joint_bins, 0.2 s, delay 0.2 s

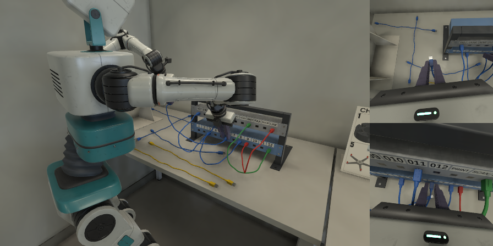R joints 90 36 -109 96 -119 53 -122, 595 -140 89, 48 13 -87, 26 -97 0, 20. L joints 118 26 -107 123 -97 88 -60, 441 125 240, 45 22 -87, 43 -90 0, 13. Torso joints 340. Base. Camera -152 -754 530, 58 73 -36, 78 -62 0

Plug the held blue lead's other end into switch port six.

145 134 137 137 147 144 119 40 128 128 128 128 128 128 128 0 128 128 128 128
